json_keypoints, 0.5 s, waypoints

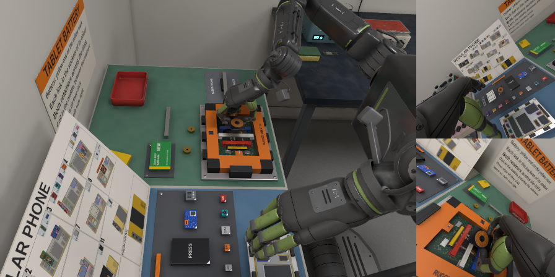R 429 -152 53, -2 0 -100, 100 0 -2, 21, tips 16 22 107, 18 71 108, 7 45 63, -10 43 56, -22 42 50. L 410 296 247, 0 0 -100, -100 0 0, 96, tips 15 12 123, 21 -106 124, 4 -106 125, -13 -107 122, -28 -104 102. Base. Camera 577 536 710, -7 -68 -73, -100 3 7
{"right": {"points": [430.9, -152.4, 172.8, 408.2, -152.0, 53.2, 448.8, -152.0, 52.4], "thumb": [16.5, 22.3, 106.9], "index": [17.8, 70.7, 107.6], "middle": [6.6, 45.1, 62.8], "ring": [-10.4, 43.2, 55.6], "little": [-22.0, 41.9, 50.5]}, "left": {"points": [409.7, 296.7, 366.9, 351.6, 296.3, 246.9, 467.6, 296.3, 246.8], "thumb": [15.1, 12.0, 123.1], "index": [21.1, -105.7, 124.2], "middle": [4.0, -106.2, 125.3], "ring": [-12.5, -106.9, 121.5], "little": [-28.1, -104.4, 102.2]}, "base": [0.0, 0.0, 0.000]}

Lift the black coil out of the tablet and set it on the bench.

{"right": {"points": [569.9, -269.8, 185.1, 553.2, -270.3, 65.6, 578.8, -270.4, 64.7], "thumb": [18.4, 38.5, 101.2], "index": [20.2, 53.8, 100.3], "middle": [6.6, 44.3, 63.4], "ring": [-10.6, 43.5, 55.5], "little": [-21.3, 41.1, 51.1]}, "left": {"points": [409.3, 296.1, 367.1, 351.3, 295.8, 247.1, 467.3, 295.7, 247.1]}, "base": [0.2, -0.2, 0.000]}
